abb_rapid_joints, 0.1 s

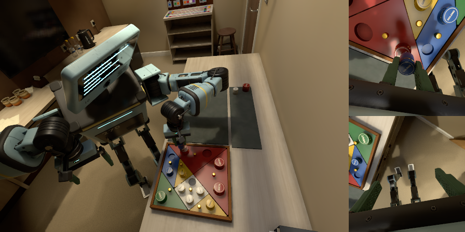R joints 155 35 -89 109 122 -99 78, 413 -128 274, 0 0 -100, 0 -100 0, 110. L joints 128 55 -83 133 100 -96 52, 380 213 114, -1 0 -100, -46 -89 0, 31. Torso joints 330. Base. Camera 829 62 767, -67 23 -70, 48 86 -17
T_ROB_R: MoveAbsJ [154.6,34.6,-89.0,109.2,121.8,-99.0,77.5], vmax, fine, tool0;
T_ROB_R: g_MoveTo 110.0;
T_ROB_L: MoveAbsJ [127.5,54.8,-83.4,132.8,100.0,-95.9,51.5], vmax, fine, tool0;
T_ROB_L: g_MoveTo 30.6;
Set_torso [329.7];
Set_base [0.0,0.0,0.0];

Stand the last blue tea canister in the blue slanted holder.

T_ROB_R: MoveAbsJ [154.7,34.6,-88.9,109.1,121.9,-99.1,77.5], vmax, fine, tool0;
T_ROB_L: MoveAbsJ [127.7,47.2,-85.0,133.0,99.1,-93.7,59.2], vmax, fine, tool0;
T_ROB_L: g_MoveTo 21.6;
Set_base [0.0,0.1,0.0];
